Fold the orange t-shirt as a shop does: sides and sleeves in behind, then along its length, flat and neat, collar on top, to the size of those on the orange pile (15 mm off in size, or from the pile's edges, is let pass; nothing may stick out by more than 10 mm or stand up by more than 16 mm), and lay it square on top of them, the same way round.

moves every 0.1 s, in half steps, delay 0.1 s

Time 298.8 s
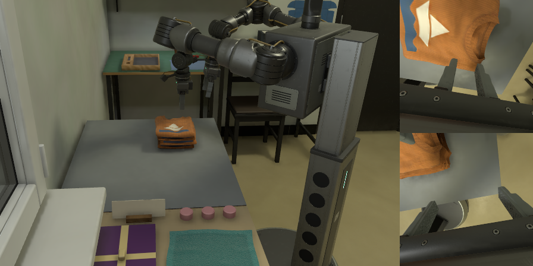C526 R512655669484598493489505599108e570565706 L485663641499600500490500600033e475570586

hold
hold
L496496487500500500505
L490490472500500500514
L483484453
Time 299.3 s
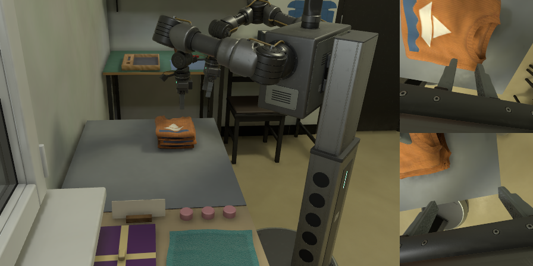C526 R512655669484598493489505599108e570565706 L484663640500600500491500600033e474570585

L478482438502500498519
L473482425
L472482419504498501511
L473480415504498501500
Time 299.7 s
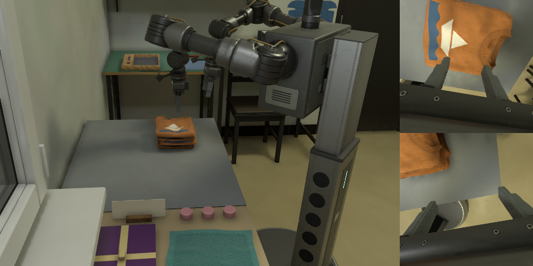C526 R512655669484598493489505599108e570565706 L479659626500600501490499600064e466566567

L475482413504500501510
L477486413e479486403
L475486413504500501510e485488402
L477488413504500499500e490492399
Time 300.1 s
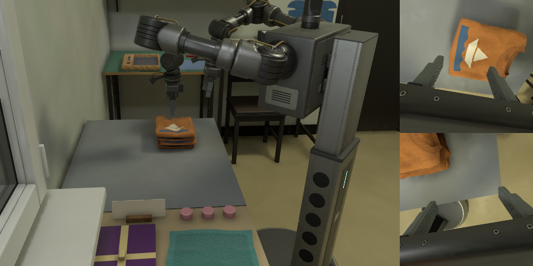C526 R512655669484598493489505599108e570565706 L474655607499600504490495599085e461564546

L479490414504500499510
L480492412506500501500
L479492414506500501508
L483494418506500501500
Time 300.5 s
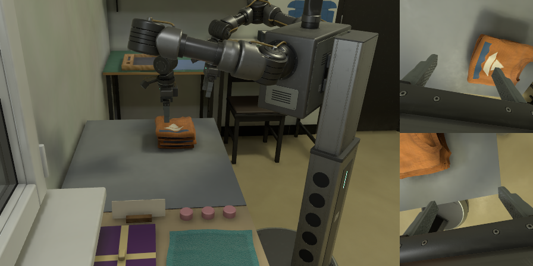C526 R512655669484598493489505599108e570565706 L470653592499600508490492599098e461564529

L485496427506500501504
L489496444504500501500
L492498460504500501500
L497498479
